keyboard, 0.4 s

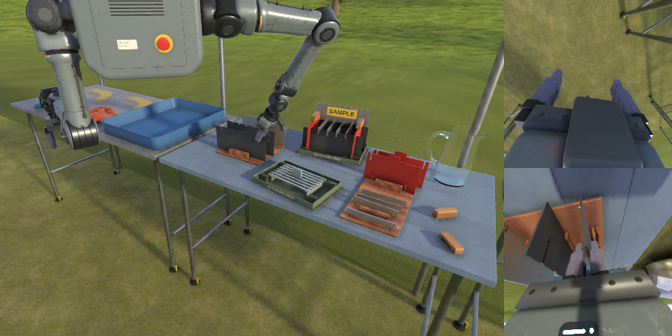R 35 577 1360, -37 90 24, -56 -1 -83, 14. L -790 550 1222, 0 100 0, 98 0 20, 94. Base. Camera 1592, 0 48 88, 100 0 0

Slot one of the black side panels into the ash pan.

R> a35 r1 w23 k7 l9
